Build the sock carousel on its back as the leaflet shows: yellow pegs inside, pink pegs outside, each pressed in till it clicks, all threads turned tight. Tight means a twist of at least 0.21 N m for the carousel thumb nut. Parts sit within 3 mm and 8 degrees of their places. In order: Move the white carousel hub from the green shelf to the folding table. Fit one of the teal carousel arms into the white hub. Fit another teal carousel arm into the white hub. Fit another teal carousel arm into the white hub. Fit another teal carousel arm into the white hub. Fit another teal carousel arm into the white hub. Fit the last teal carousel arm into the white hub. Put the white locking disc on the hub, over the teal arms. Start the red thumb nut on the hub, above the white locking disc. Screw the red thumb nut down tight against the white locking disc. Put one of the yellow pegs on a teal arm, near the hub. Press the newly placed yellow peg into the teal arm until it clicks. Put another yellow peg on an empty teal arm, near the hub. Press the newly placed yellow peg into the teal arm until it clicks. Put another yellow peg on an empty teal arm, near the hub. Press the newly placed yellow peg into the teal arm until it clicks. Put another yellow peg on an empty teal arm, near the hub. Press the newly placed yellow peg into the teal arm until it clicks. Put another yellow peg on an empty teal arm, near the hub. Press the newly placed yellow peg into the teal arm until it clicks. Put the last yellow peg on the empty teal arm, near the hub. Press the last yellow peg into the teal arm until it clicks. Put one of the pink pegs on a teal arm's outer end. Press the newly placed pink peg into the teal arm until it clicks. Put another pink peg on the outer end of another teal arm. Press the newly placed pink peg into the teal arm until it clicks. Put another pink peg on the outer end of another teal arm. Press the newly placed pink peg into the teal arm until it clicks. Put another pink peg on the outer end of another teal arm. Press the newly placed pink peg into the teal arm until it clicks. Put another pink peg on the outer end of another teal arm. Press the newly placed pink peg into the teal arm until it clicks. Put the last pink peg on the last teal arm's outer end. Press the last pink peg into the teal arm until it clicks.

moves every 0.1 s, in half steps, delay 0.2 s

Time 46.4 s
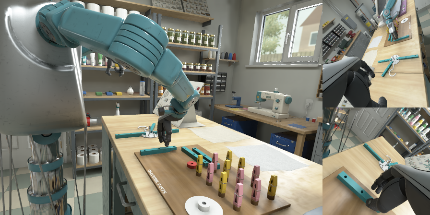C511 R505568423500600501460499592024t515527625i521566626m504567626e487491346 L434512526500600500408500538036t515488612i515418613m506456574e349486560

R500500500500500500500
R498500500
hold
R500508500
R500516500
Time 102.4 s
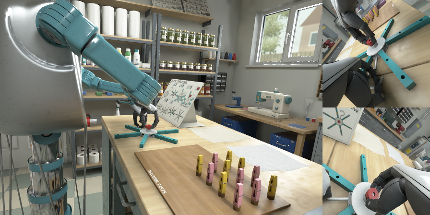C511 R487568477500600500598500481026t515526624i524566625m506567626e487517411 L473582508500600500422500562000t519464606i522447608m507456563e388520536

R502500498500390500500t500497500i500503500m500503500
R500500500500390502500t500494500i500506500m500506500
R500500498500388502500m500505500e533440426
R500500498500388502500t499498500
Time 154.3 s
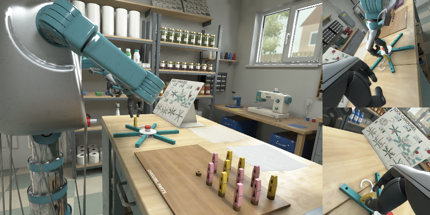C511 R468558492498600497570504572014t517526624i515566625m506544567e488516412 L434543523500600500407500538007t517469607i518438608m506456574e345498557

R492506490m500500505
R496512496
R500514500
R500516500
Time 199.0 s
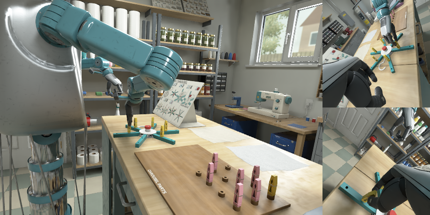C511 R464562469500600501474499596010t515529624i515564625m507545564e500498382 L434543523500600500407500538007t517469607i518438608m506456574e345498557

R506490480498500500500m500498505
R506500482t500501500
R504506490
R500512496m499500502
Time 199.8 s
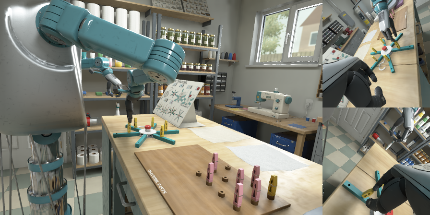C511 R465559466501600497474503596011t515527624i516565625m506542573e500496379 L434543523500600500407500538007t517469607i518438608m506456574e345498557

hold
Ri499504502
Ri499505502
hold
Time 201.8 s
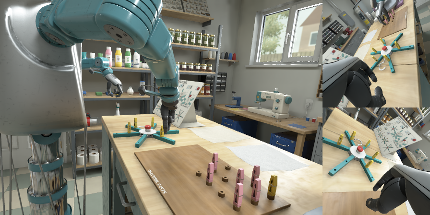C511 R512555420498600497534503594012t515527624i515566626m506543574e482477337 L434543523500600500407500538007t517469607i518438608m506456574e345498557

R585502415498534500500
R583502415500532500500
R583502415500532500500
R585502415500532500500
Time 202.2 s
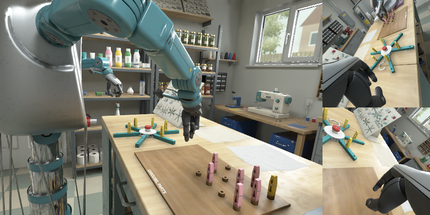C511 R530556401497600497556504583012t515527624i515566626m506543574e478474333 L434543523500600500407500538007t517469607i518438608m506456574e345498557

R585502417500532498500
R585502417498532498500
R583502415498534498500
R583504415498534500500
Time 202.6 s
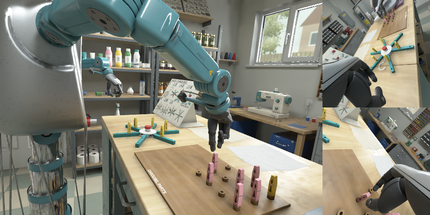C511 R549556383497600498574504567012t515527624i515566626m506543574e479475334 L434543523500600500407500538007t517469607i518438608m506456574e345498557

R583504415500532500500
R585504415500532498500
R579502421498530498500e540520544
R548502452498520500500e530512534
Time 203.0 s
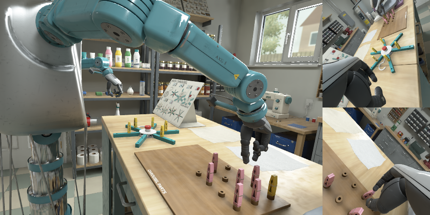C511 R567557365496600499589503546012t515527624i515566626m506543574e484479340 L434543523500600500407500538007t517469607i518438608m506456574e345498557

R520496484e510504512
hold
hold
R500508502
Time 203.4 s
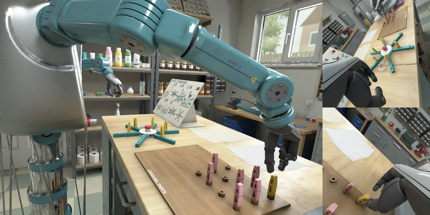C511 R573557359496600499592504538012t515527624i515566626m506543574e487481344 L434543523500600500407500538007t517469607i518438608m506456574e345498557

R500518500
R500522500
R502520500
R500522500
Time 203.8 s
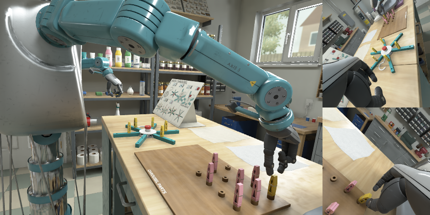C511 R573560359496600499592504539012t515527624i515566626m506543574e488482345 L434543523500600500407500538007t517469607i518438608m506456574e345498557

R500520500
R500514502
R500504500
hold
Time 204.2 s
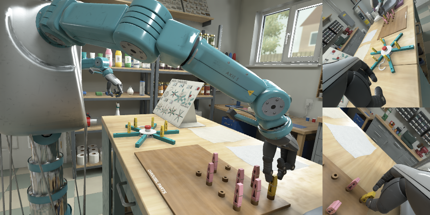C511 R573564359496600499592504539012t515527624i515566626m506543574e489484347 L434543523500600500407500538007t517469607i518438608m506456574e345498557

hold
R500500500500498500500t500502500i500496500
Rt500504500i501494500
Rt500504500
R500500500t500504500i501494500
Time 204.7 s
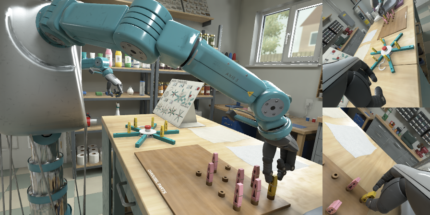C511 R573563359496600499592504539011t515528624i515565626m506543574e489484346 L434543523500600500407500538007t517469607i518438608m506456574e345498557

Rt500504500i500494500
Rt500504500i500494500
Rt499504500i500495500
Rt500505498i501493497m500500499
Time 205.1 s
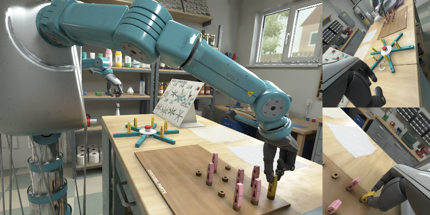C511 R573563359496600499592504539003t515533624i516558626m506543574e489484347 L434543523500600500407500538007t517469607i518438608m506456574e345498557

R500492500t501511496i502487495m500500497
R500480500t502517494i503483492
R500450500m500500497
R496422502t502518494m500500497
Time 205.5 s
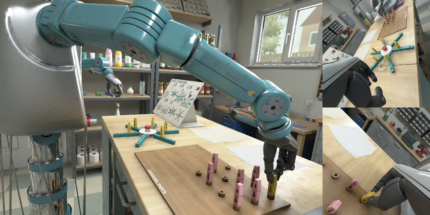C511 R573562359496600499592504539001t515533624i516555625m506544572e489483346 L434543523500600500407500538007t517469607i518438608m506456574e345498557

R484414514500490498500i503485494m500500497
R468424534500474498500m500500497
R444452558500456500500
R427480579502442500500i502484493m500500497
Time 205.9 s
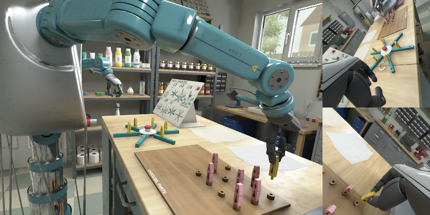C511 R571547361498600498590503544001t515534624i517555625m506544569e483476338 L434543523500600500407500538007t517469607i518438608m506456574e345498557

R417496587502436500500
R415500589502434500500t503516494m500500497
R415502591502432500500
R413502591504432502500i503484494m500501497
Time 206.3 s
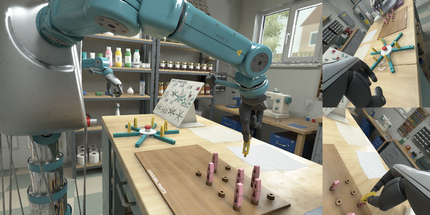C511 R555542377499600498564502577000t515534624i516555625m506544566e478474334 L434543523500600500407500538007t517469607i518438608m506456574e345498557

R413502591504432502500
R415502591504432502500
R415502591502434502500
R415502591502434502500
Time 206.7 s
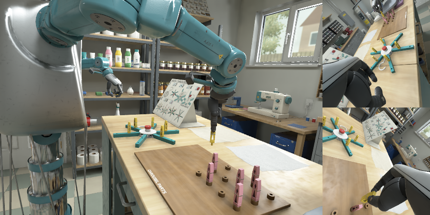C511 R537542396501600499519501598000t515535624i517556626m506545563e479474335 L434543523500600500407500538007t517469607i518438608m506456574e345498557

R415500589502434502500
R415500589504434502500e540512542
R417502589502434502500
R417500589502434502500
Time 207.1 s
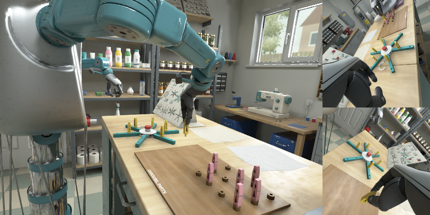C511 R518542415500600500470500595000t515535623i517556626m506545563e486477342 L434543523500600500407500538007t517469607i518438608m506456574e345498557

R415502589502434502500
R417500589502434502500
R419500589502436502500t503515495i502482493e547518602
R421502585500438502500e541516610
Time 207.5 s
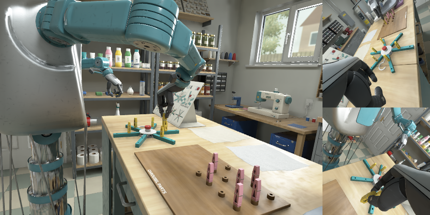C511 R500543434499600501428498569000t515535623i517556626m506545563e496482358 L434543523500600500407500538007t517469607i518438608m506456574e345498557

R431516571500446502500e529520602
R446532554500458502500
R468546532502476502500
R488554512
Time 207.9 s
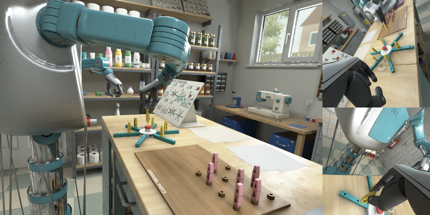C511 R484545451497600501405497532001t516535624i516556626m506545563e503486379 L434543523500600500407500538007t517469607i518438608m506456574e345498557

R498556500
R500552498500500500500
R500532500
hold
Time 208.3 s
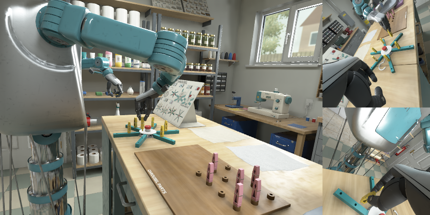C511 R481556454496600501403496526001t516535624i516556626m506545563e502492383 L434543523500600500407500538007t517469607i518438608m506456574e345498557

hold
R500500500
R500502500
R502508500500498502500
R502512502500498504500
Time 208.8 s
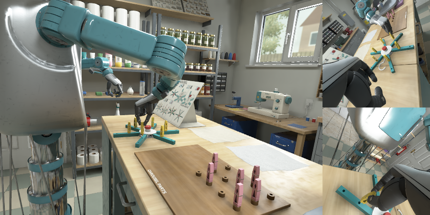C511 R481559454496600501403496525001t516535624i516556626m506545563e502493383 L434543523500600500407500538007t517469607i518438608m506456574e345498557

R500512502
R500512500500500502500
R500512500
R500514500
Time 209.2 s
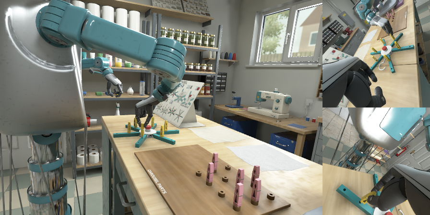C511 R481561454495600501403494525001t516535624i516556626m506545563e501494384 L434543523500600500407500538007t517469607i518438608m506456574e345498557

R500516500
R500516500
R500514498e500500504
hold
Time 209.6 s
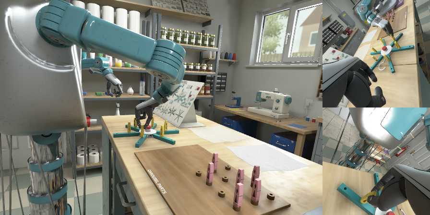C511 R481563454494600501403494525000t516535624i516556626m506545563e501495385 L434543523500600500407500538007t517469607i518438608m506456574e345498557

hold
hold
R502506498498498500500t501508498i501491497
R502504498t500499500i500499500
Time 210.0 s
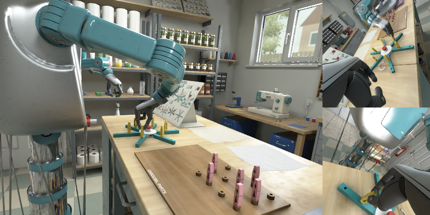C511 R481564454494600501403494525000t516535624i516556626m506545563e501495385 L434543523500600500407500538007t517469607i518438608m506456574e345498557

R500504498i500501500
Rt500499500i500501500
Rt500498500i500502500
R500498498500502498500t500498500i499503500
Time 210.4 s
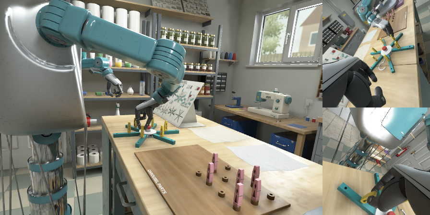C511 R481564454494600501403494524003t515533624i516558626m506545563e501495386 L434543523500600500407500538007t517469607i518438608m506456574e345498557

R500482500498502490500t500492500i499510499m500499504
R502468500498500482500t500494500i499508499
R508468500498500486500t500497500m500499508
R514478496m500500505
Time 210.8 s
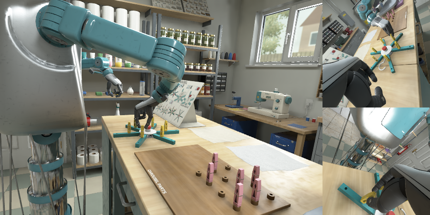C511 R481561454501600500403501524012t515527624i515565625m506544566e502492384 L434543523500600500407500538007t517469607i518438608m506456574e345498557

R518490494m500500503
R518498496m500500502
R512506498i500499500m500500502
R504512500m500500502
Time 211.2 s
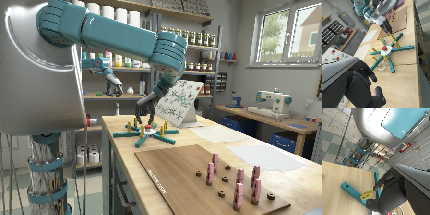C511 R485558453503600499403503525013t515527624i515567625m506543570e502490383 L434543523500600500407500538007t517469607i518438608m506456574e345498557

R500514500m500500502
R500516498m500500502
R502522498m500500502
R502524498i500502501
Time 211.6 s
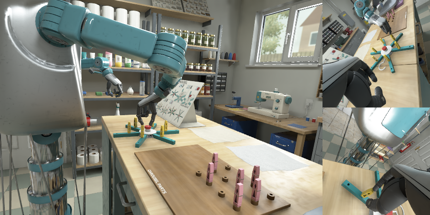C511 R485559453503600499403503525012t515527624i515564625m507543573e502491384 L434543523500600500407500538007t517469607i518438608m506456574e345498557

R502518498i500503501
hold
Ri499505502
Ri499506502
R502514498
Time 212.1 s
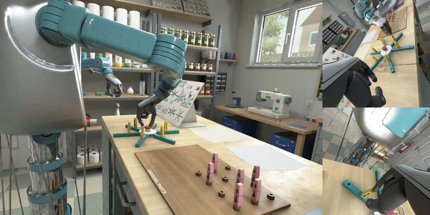C511 R485560453502600500403502525011t515527624i516563624m507543574e502492384 L434543523500600500407500538007t517469607i518438608m506456574e345498557

R502504498i499507502
R506492492500502496500i499507502
R524476468500522498500e500474452
R546466440500544500500i500501500
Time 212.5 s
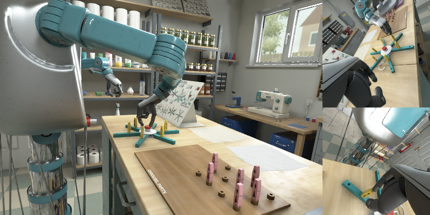C511 R485560453503600499403503525013t515527624i515567626m507543574e502491383 L434543523500600500407500538007t517469607i518438608m506456574e345498557

R559476418500558500500i500497499
R567494407500564500500i500496499
R569502405500568500500
R569502407500568500500
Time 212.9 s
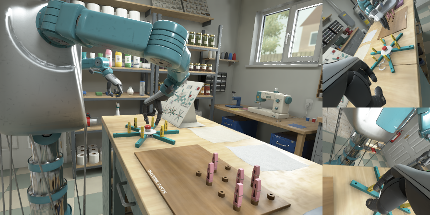C511 R496554439503600498417503556014t515527624i515568626m507543574e497485361 L434543523500600500407500538007t517469607i518438608m506456574e345498557

R569504405500566500500
R571504405500566500500
R571504405500568500500
R569504405498568500500
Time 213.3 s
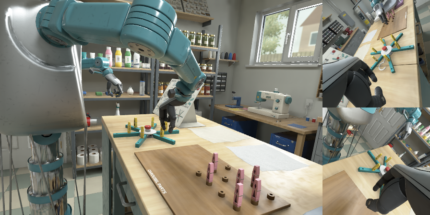C511 R511555419501600497455503589013t515527624i515567626m507543574e487480343 L434543523500600500407500538007t517469607i518438608m506456574e345498557

R569502405498566500500
R569502407500566498500
R569504405500568498500
R569504405500568500500
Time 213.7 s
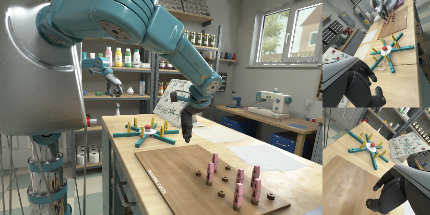C511 R526556398500600497504504600013t515527624i515567626m507543574e479475334 L434543523500600500407500538007t517469607i518438608m506456574e345498557

R569502405500568500500
R569504405498566500500
R569504405498566498500
R569504405498568498500
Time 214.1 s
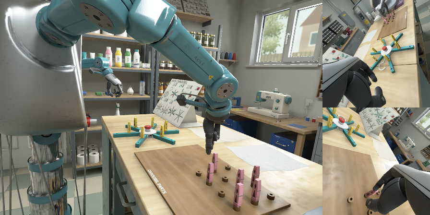C511 R541556378498600497552503585013t515527624i515567626m507543574e476473332 L434543523500600500407500538007t517469607i518438608m506456574e345498557

R571502405500568498500
R565502414500562500500
R542502448498538500500
R514502484498514498500
